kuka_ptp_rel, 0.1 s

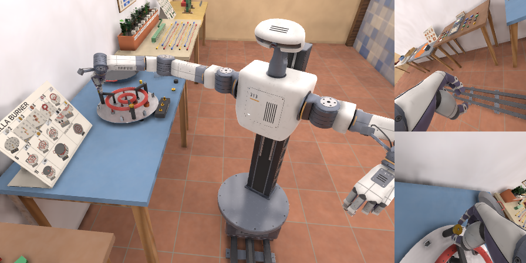R joints 89 86 -78 47 49 -82 64, 330 -885 114, 0 1 -100, -25 -97 -1, 14, tips 17 26 125, 15 67 125, 7 43 71, -10 40 63, -21 39 56. L joints 81 95 -53 116 102 -78 5, 420 410 223, 0 -1 -100, -94 34 0, 25, tips 15 -27 124, 24 -67 126, 7 -67 126, -10 -40 66, -21 -40 60. Torso joints 564. Base. Camera 1008 308 819, -62 -47 -63, -59 80 -1

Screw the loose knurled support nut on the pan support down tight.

R: GRIP(16.5)
R: SET_thumb({thumb_x -6.1, thumb_y 1.2, thumb_z 0.0})
R: SET_index({index_x 5.7, index_y -1.2, index_z 0.0})
L: GRIP(24.8)
